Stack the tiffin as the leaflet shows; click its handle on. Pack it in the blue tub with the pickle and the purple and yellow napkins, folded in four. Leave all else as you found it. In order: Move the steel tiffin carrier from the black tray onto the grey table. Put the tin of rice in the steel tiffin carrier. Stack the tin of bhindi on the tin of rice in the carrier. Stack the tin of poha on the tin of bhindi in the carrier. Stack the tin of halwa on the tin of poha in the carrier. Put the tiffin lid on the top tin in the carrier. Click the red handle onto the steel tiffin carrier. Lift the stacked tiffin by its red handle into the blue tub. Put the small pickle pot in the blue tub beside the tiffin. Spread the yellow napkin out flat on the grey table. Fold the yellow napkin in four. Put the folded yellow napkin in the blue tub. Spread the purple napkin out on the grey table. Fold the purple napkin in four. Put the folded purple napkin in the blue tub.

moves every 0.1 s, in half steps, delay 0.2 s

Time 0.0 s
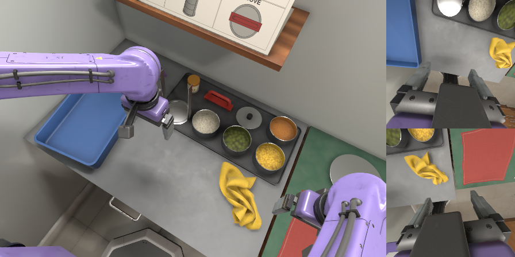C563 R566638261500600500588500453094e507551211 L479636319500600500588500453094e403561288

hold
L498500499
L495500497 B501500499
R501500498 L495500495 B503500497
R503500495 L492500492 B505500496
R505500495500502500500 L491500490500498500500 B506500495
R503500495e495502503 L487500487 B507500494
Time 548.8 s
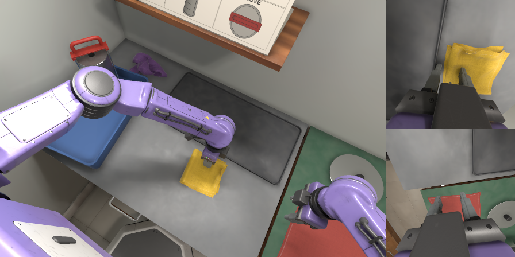C563 R576664270493600504548500588046e587581189 L525698318498600496454496411045e453600321

L500506500
L500506500500500500494
L498504499
L497504495500500500492
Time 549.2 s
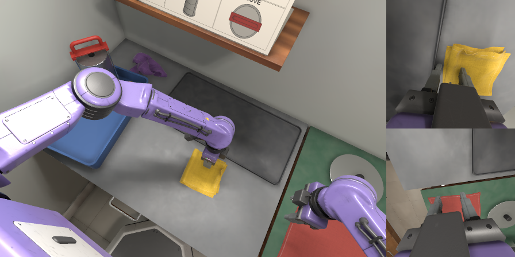C563 R576664270493600504548500588046e587581189 L525699318498600496454496411045e454601321

L497504495
L496504493498500500493
L494506493
L494506491498500500493
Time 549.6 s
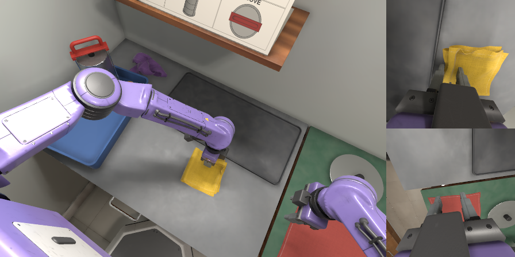C563 R576664270493600504548500588046e587581189 L525699317498600496454496411032e454601321

L494506491497500503500
L494504491497500503494
L494504491497500503500
L496506493496500501495
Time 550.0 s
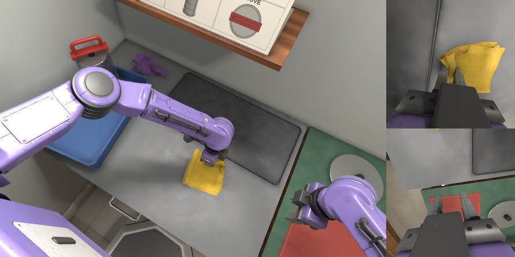C563 R576664270493600504548500588046e587581189 L524699316498600495454495411019e453601321

L496506493
L497506495498500500497
L497506495
L497506495
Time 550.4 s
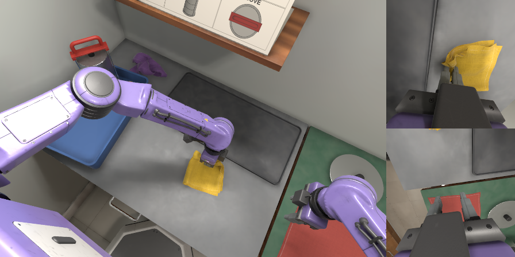C563 R576664270493600504548500588046e587581189 L524699315497600493454493411010e453601321

hold
L495506495498500500497
hold
L497506495500500500497
